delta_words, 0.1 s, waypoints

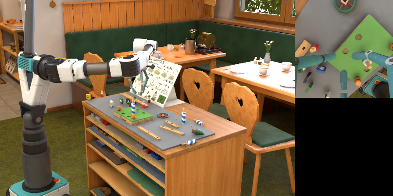R -49 712 2201, -1 100 4, -70 2 -71, 37, tips 0 -25 199, 22 13 199, -22 13 199. Base. Camera 1628, 0 32 95, 100 0 0

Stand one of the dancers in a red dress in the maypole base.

R right 20 down 20 away 70 cw 2 close 1t500500500i499500500m500500500 B500500500
